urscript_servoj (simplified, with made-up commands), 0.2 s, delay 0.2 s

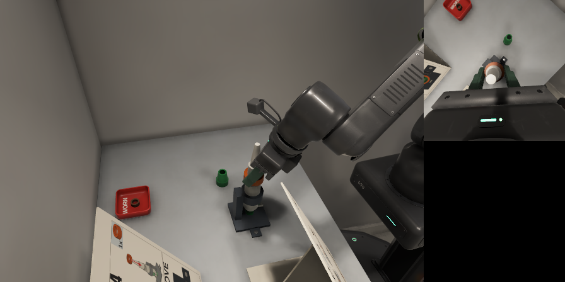R joints -14 26 103 -33 43 -96, 538 -26 150, 29 -31 -91, -73 -68 0, 43. Torso joints 481. Camera 752 417 652, -20 -74 -65, -97 26 0
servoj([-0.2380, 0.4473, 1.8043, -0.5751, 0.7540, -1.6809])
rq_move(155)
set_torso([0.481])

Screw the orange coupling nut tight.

servoj([-0.2603, 0.5786, 1.5766, -0.4561, 1.1594, -1.0502])
rq_move(178)
